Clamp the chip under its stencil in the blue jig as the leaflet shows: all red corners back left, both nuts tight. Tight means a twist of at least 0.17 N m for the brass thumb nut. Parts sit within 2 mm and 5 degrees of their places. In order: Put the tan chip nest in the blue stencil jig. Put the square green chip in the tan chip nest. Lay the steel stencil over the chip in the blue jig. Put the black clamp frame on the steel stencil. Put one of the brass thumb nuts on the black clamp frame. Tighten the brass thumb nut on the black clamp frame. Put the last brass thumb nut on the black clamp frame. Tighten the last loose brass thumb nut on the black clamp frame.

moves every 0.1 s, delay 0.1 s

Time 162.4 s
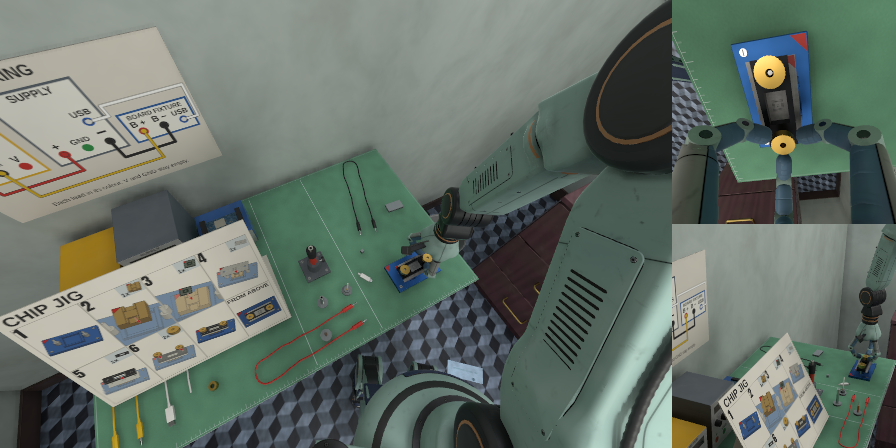C560 R561665318500600499506501600030t500477632i520512632m480511632e559522287

R499500500500443500500
R499500500500442500500
R500500500500443500500
R500500500500443500500
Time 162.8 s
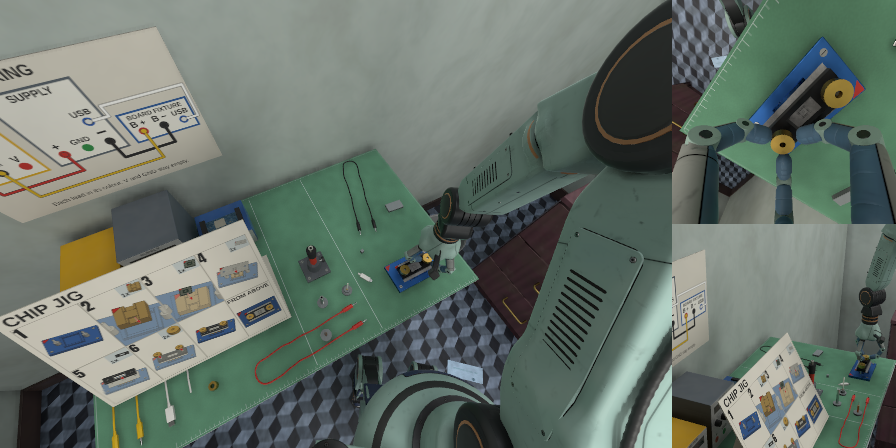C560 R561665318500600500427500569030t500477632i520512632m480511632e558522287

R500500500500442501500
R500500499500442501500
R500500499501443500500
R500500500501443500500
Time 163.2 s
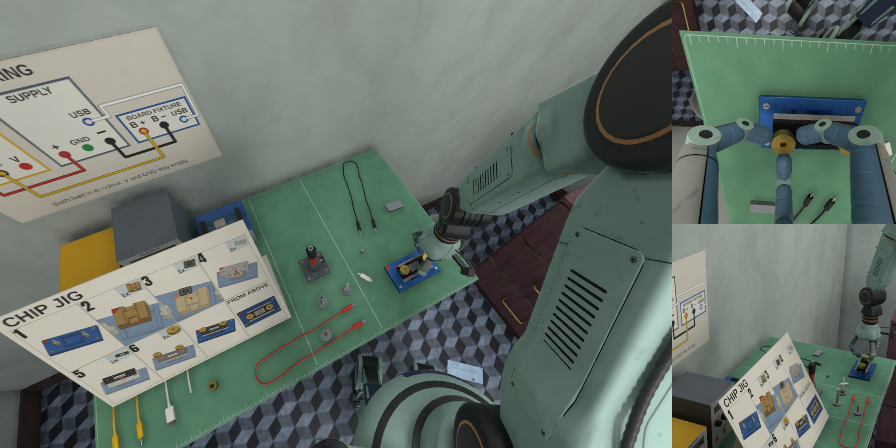C560 R561665318500600500401500488030t500477632i520512632m480511632e559522287

R500500500500443500500
R500500499500443500500
R500500499500446500500
R500500500500466500500
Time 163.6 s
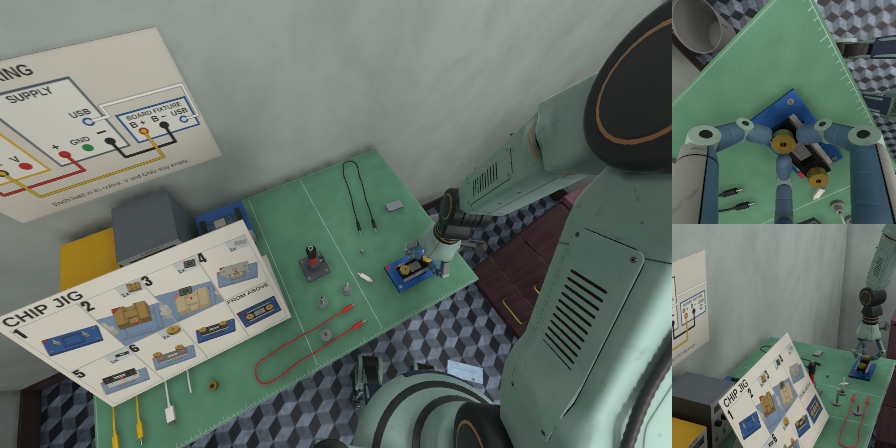C560 R561665318500600500445500416030t500477632i520512632m480511632e558522287

hold
hold
hold
Rt500501500i499499500m501499500
R500500499t500506498i493496497m507496497
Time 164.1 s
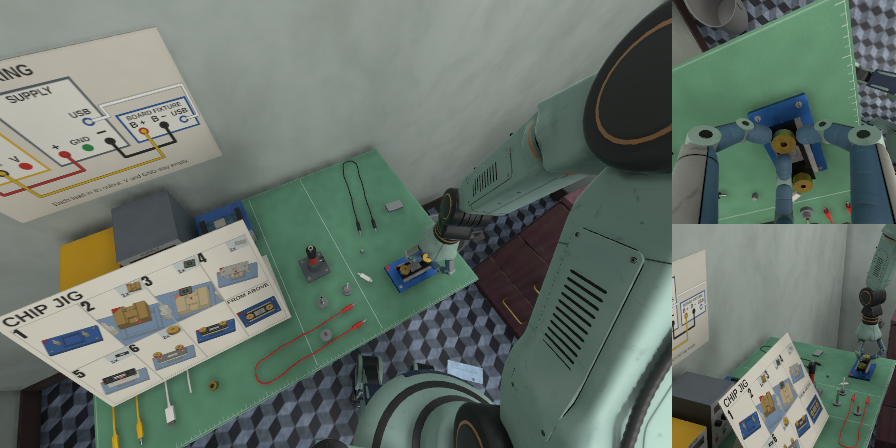C560 R561665318500600500462500407030t500477632i520512632m480511632e558522287

R500500499500501500500t500502500i498499500m501499500
R500500500500505500500t500506497i493496496m507496496
R500500500500524500500t500509495i490494493m510495494
R500500500500544500500m509495494
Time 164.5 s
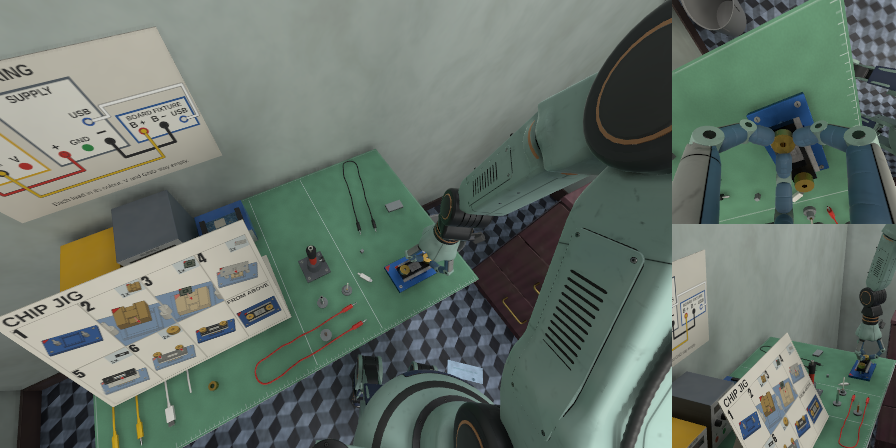C560 R561665318500600500455500411021t500481631i516509631m485509630e558522287

R500500500500552500500t500508497i491494495m508495496
R500500500500554500500t500507497i492495496m507496497
R500500500500554500500t500506497i493495496m506496497
R500500500500553500500t500505497i495496496m505497497
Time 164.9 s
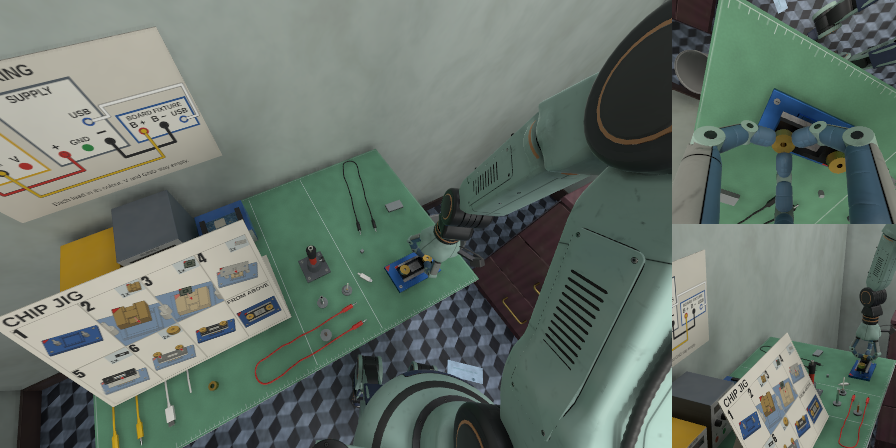C560 R561665318500600500408500460020t500481632i515509631m485509630e559522287

R500500500500553500500t500504498i496497497m504497498
R500500500499554500500t500503498i497497498m503498498
R500500500499554500500i497498499m502498499
R500500500500553500500t500503499i498498499
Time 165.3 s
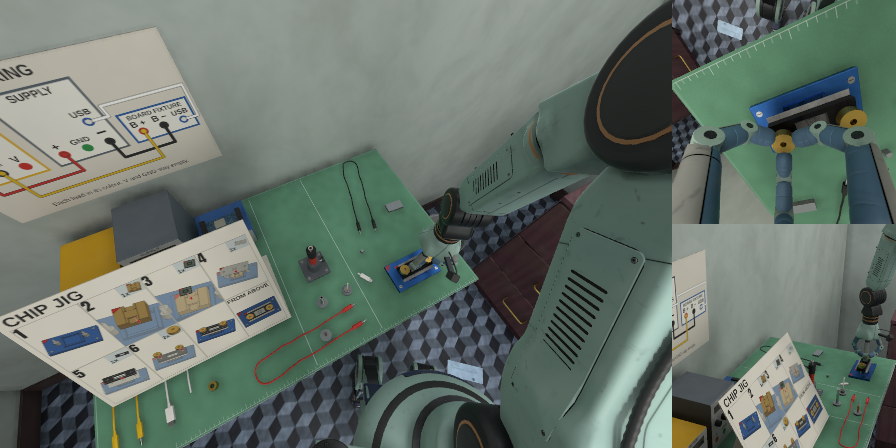C560 R561665318500600500413500549020t500481632i516509631m485509631e559522287

R500500500500553500500m502499499
R500500500500555500500
R500501500500554500500t500502498m501499499
R500500500500553500500m501498499
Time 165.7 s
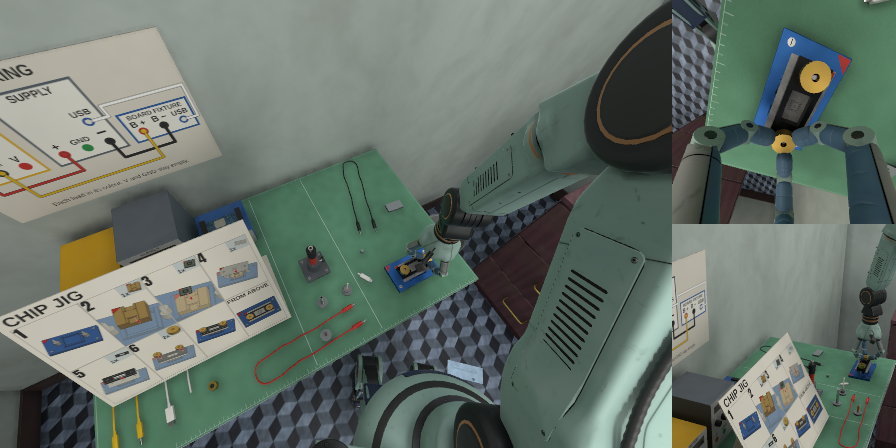C560 R561665318500600500477500597021t500481632i516509632m485509631e559522287

R500500500500553500500t500502499
R500500499500554500500t500503499m502498499
R500500499500554500500i497498498
R500500500500550500500i496499498m502497499
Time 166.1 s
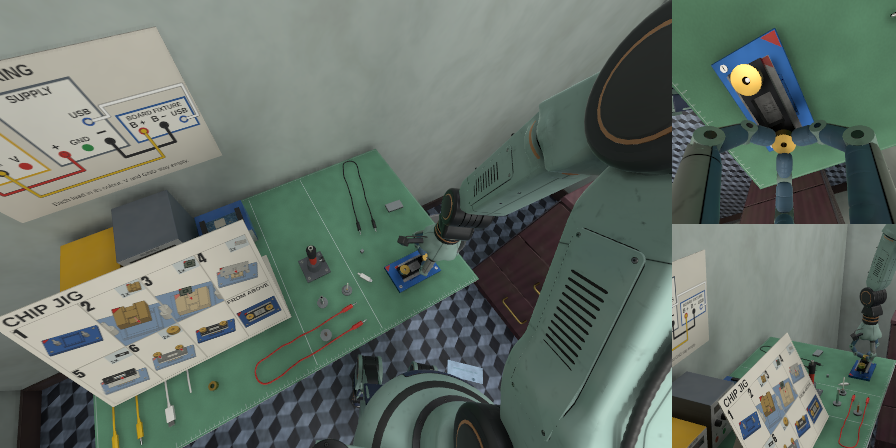C560 R561665318500600500555500584021t500482632i517508631m485510631e559521287

R500500500500531500500
R500500500500511500500i496501499
Rt500501500i497502500m500498500
Ri497502499
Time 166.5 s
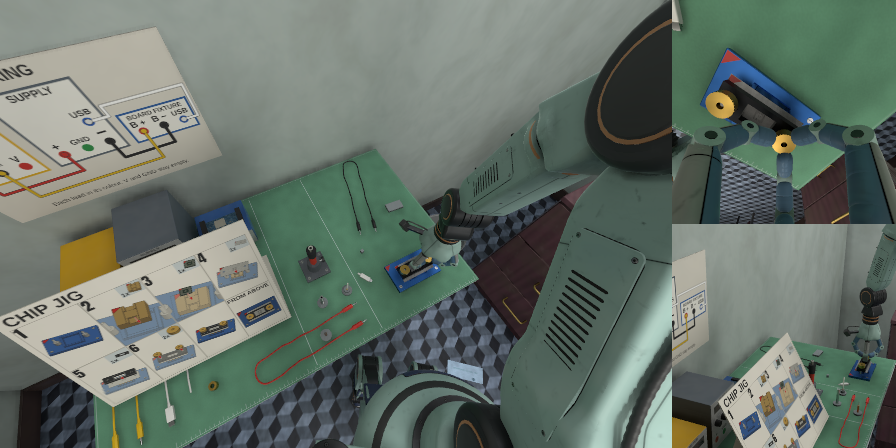C560 R561665318500600500582500557021t500482632i516509632m485510631e559521287

Rt500502499i495500498m502496498
R500501500500501500500t500507496i490496494m508493494
R500501500500503500500t500511493i484493489m514490489
R500501500500507500500t500512492i484492488m515490488
R500500500500512500500
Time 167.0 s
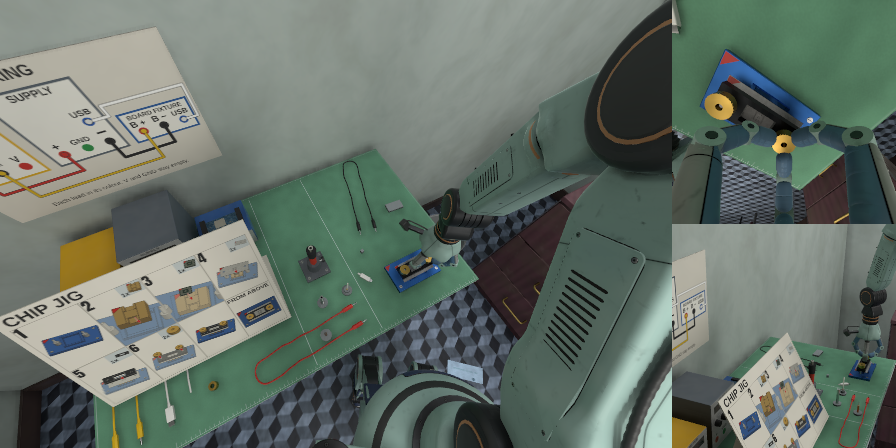C560 R561665318500600500584500555019t500482631i515509631m485509631e559521287

R500500500500514500500
R500500500500513500500
R500500500500512500500
R500500500500511500500
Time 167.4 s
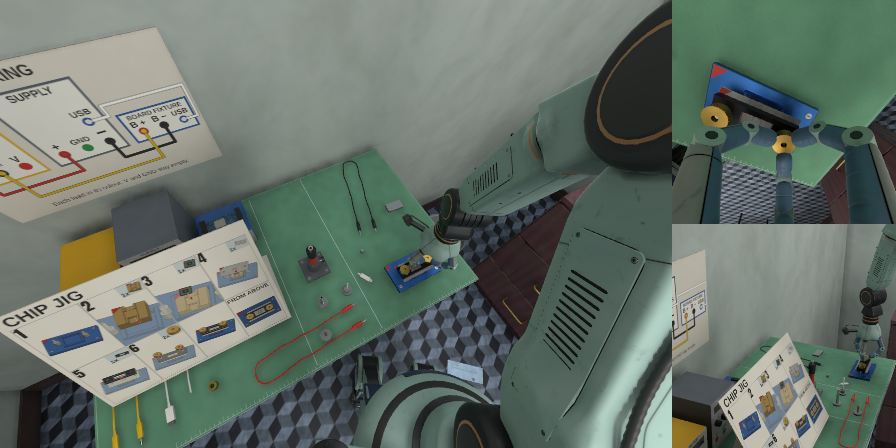C560 R561665318500600500592500540019t500482631i515509631m485509631e559522287

R500500499500509500500
R500500499500508500500
R500500500500508500500
R500500500500508500500
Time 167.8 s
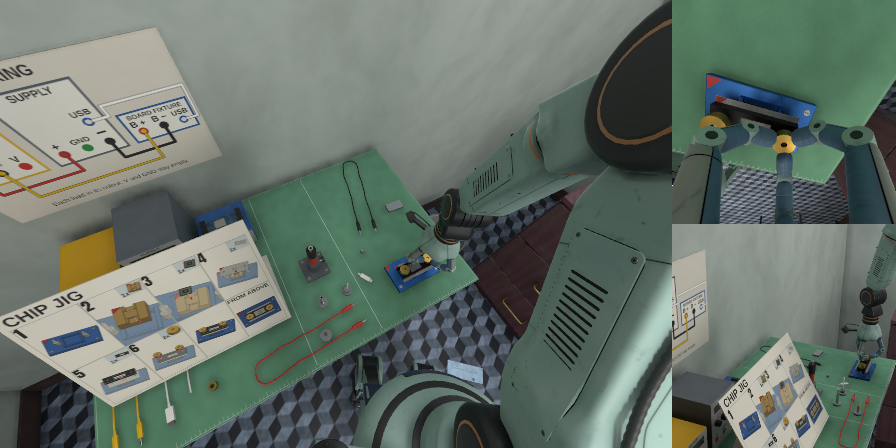C560 R561665318500600500597500525019t500482631i516509631m485509631e559521287

R500500500500508500500i483493488
R500500499500508500500
R500500499500508500500
R500500499500509500500
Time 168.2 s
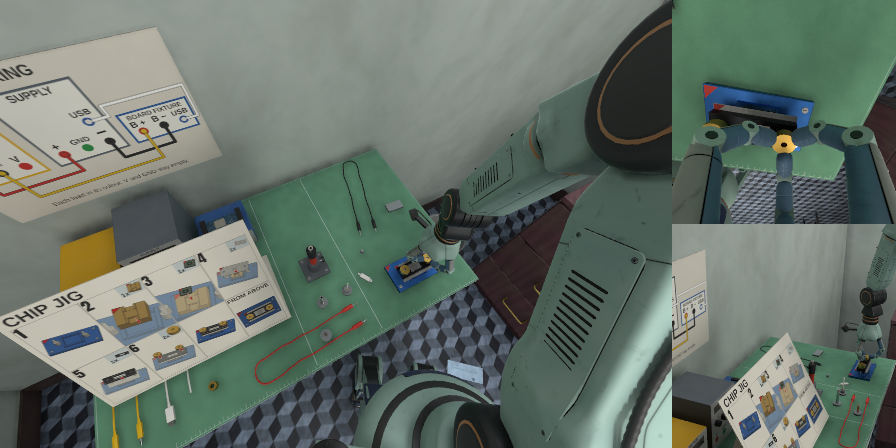C560 R561665318500600500599500513019t500482631i516509631m485509631e559521287

R500500499500509500500
R500500500500508500500
R500500500500508500500
R500500499500508500500
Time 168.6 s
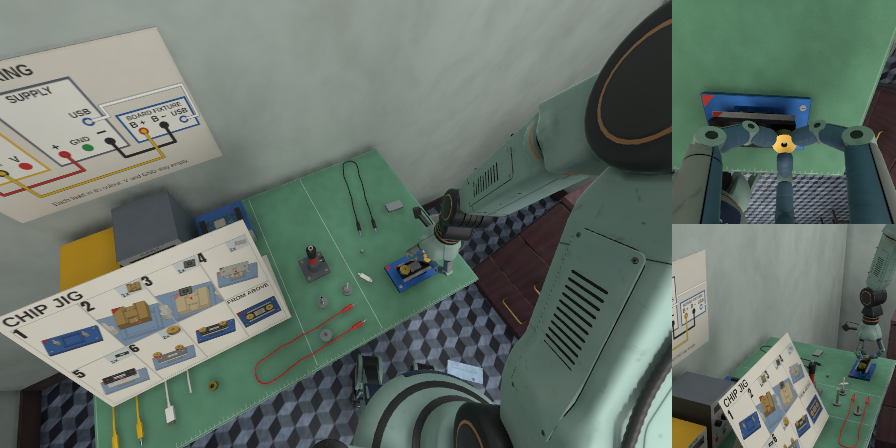C560 R561665318500600500600500501019t500482631i516508631m485510631e559521287

R500500499500508500500
R500500500499509500500i481495488m513488489
R500500500499509500500
R500500500500508500500
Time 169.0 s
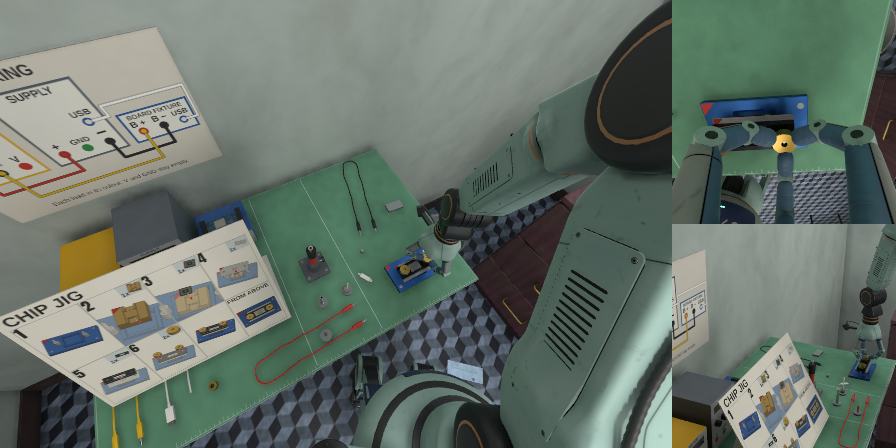C560 R561665318500600500599500489019t500482632i516508631m486510631e559521287

R500500499500508500500
R501501499500509500500
R501501499500509500500
R500500499500509500500
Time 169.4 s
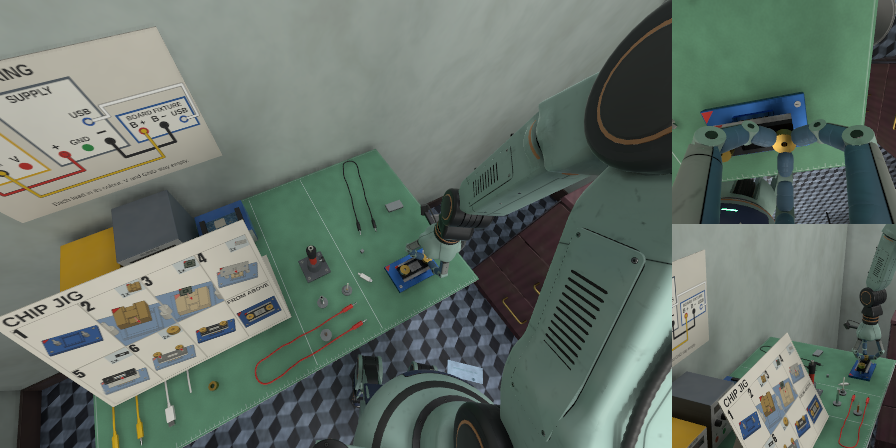C560 R561665318500600500597500477019t500482632i517508631m486510631e559521287

R500500499500509500500
R500501499500509500500i480497487m512487488
R501501499500509500500
R501501499500509501500
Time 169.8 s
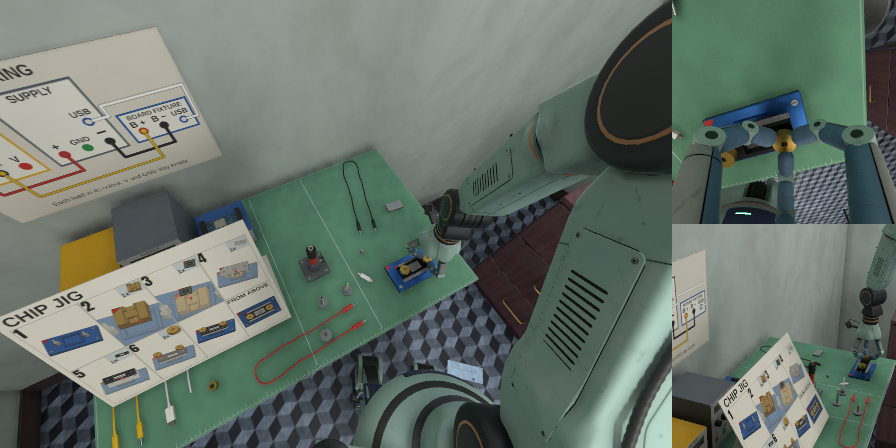C560 R561665318500600500594500465019t500482632i517508631m486510631e558521287

R500501499500509501500
R500501499500509500500
R500501499500509500500
R500501499499509500500i479499487m511485488
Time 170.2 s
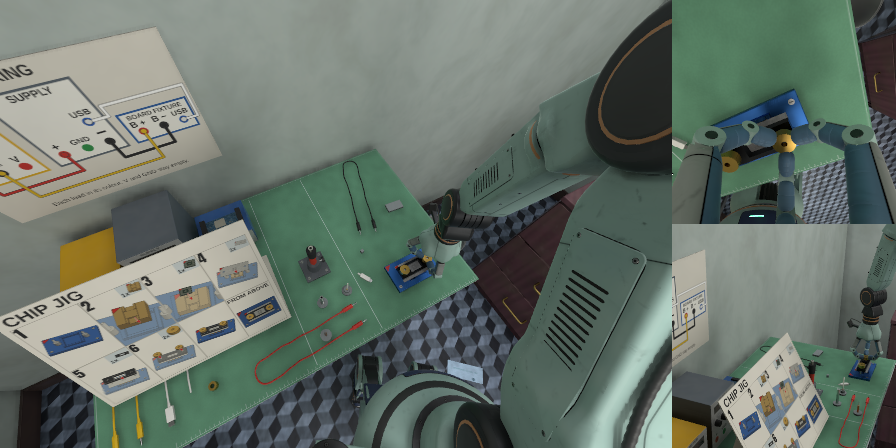C560 R561665318500600500589500454020t500482632i517507631m487511631e559521287

R501501499499509500500
R501501499500508500500
R500501499500505500500
Ri480498488m510483488
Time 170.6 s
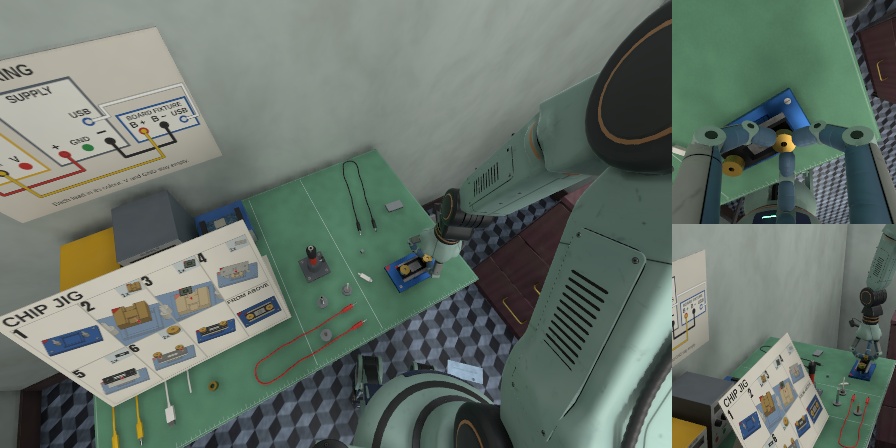C560 R561665318500600500583500445019t500482632i516509631m487511631e559521287

R500501499500501500500
hold
R500501499500501500500
R500501499500504500500
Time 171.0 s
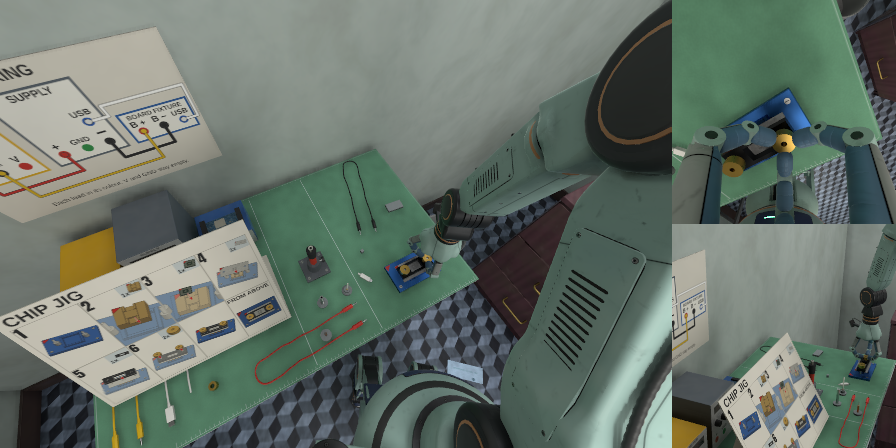C560 R561665318500600500583500444019t500482632i515510631m486509631e559521287

R500501499500507500500
R500501499500508500500
R500501499500508500500
R500501499500508500500
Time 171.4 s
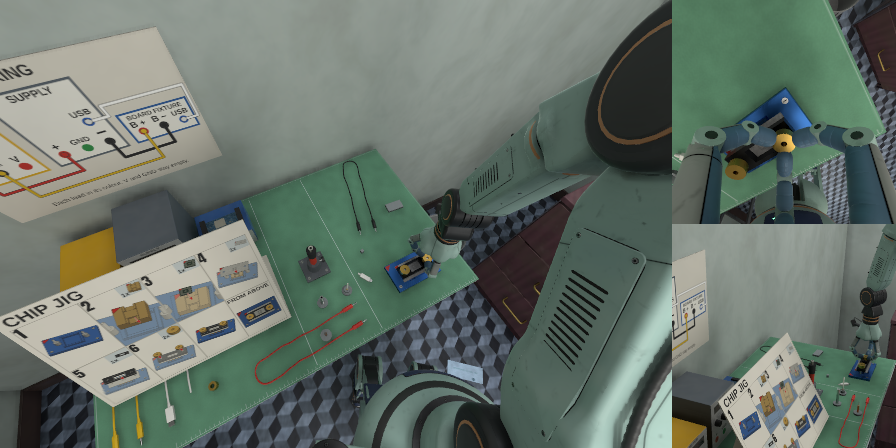C560 R561665318500600500578500437019t500482632i515510631m486509631e559521287

R500501499500508500500
R500501499500508500500
R500501499500508500500
hold
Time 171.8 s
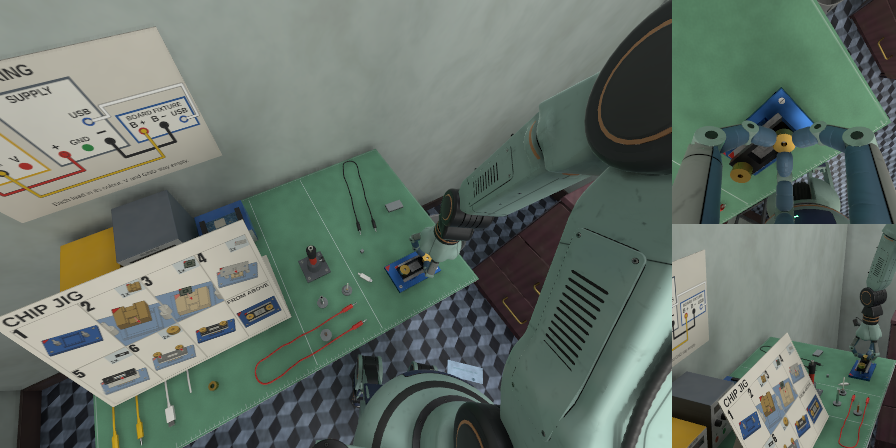C560 R561665318500600500571500429019t500482632i515510631m486509631e559521287

hold
R500501499500502500500t500509495i485497492m510491492
R500500499t500503498i495499497m503496497
Rt500499500i501500500m499500500
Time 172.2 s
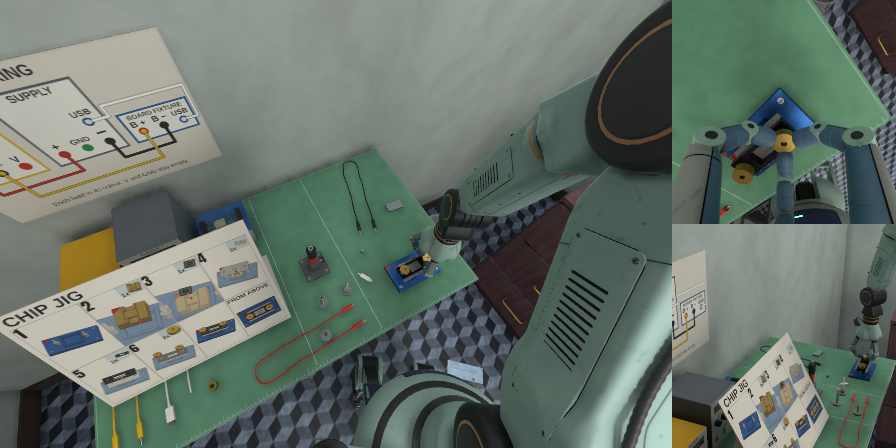C560 R561665318500600500569500427019t500482632i515510631m486509631e559521287

Rt500497500i502502500m497501500
Rt500495500i504503500m495503500
Rt500494501i505504501m494503502
hold
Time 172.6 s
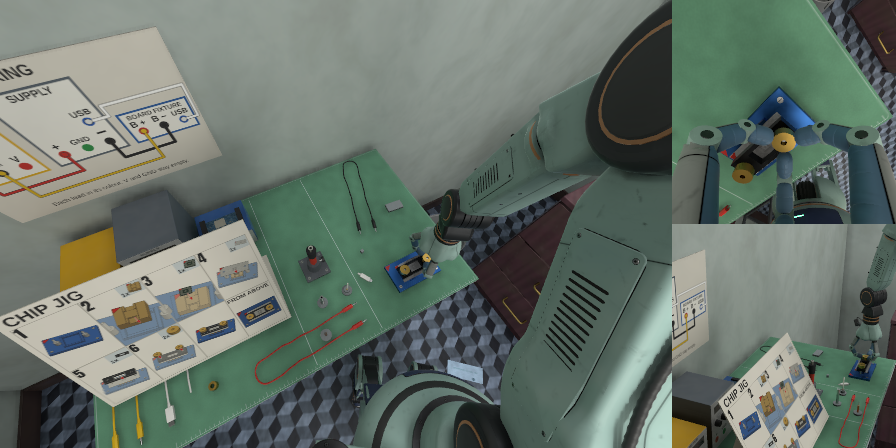C560 R561665317500600500568500427027t500478632i519511631m483511631e558521287

Ri502501501m497501501
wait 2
R500499500t500501500m499500501
R500498500
R500497500
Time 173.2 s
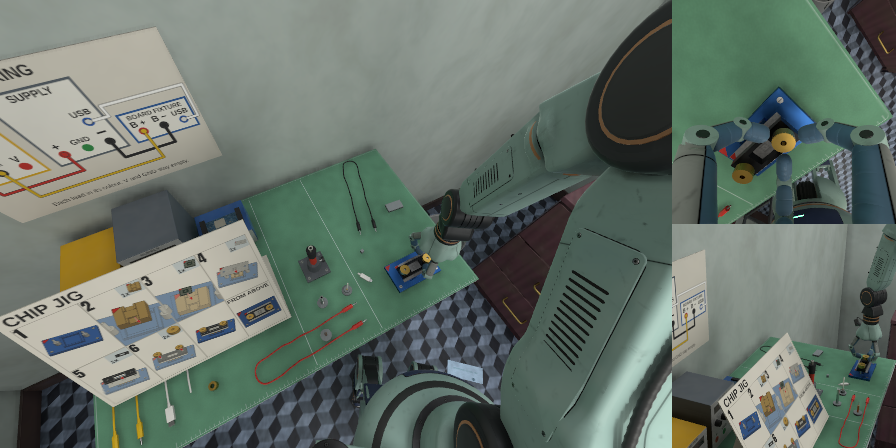C560 R561664317500600500568500427034t500474633i522513632m479512632e558521287

R500493500
R500488500
R500482500
R500479500
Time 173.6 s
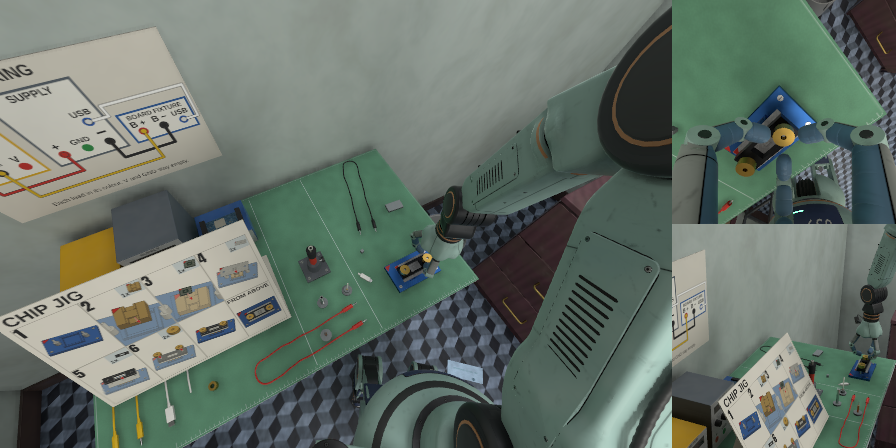C560 R561661317500600500568500427034t500475633i522513632m478512633e558519284

R500482500
R500488500
R500494501
hold
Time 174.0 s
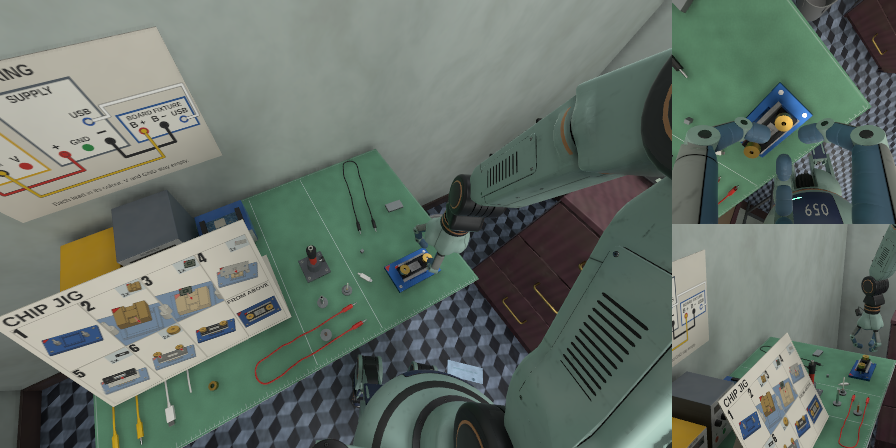C560 R561654317500600500568500427034t500475633i522513632m478512633e558515278

R500500500
hold
R500499500t500494500i505502500m495503500
R500493500t500490505i515508513m485509512
R500486500t500485511
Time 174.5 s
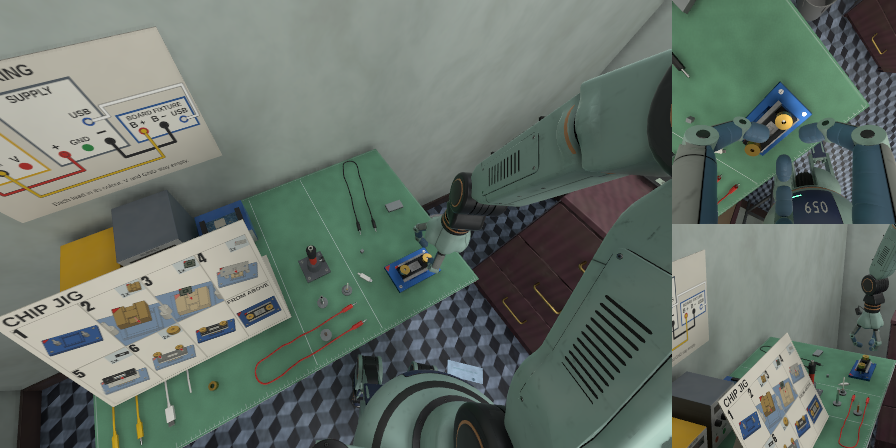C560 R561653317500600500568500427039t500472633i524514633m476514634e558514277

R500477500t500488511i510506509m490506509
R500469500
R500466500i501501501
R500468500t500498500
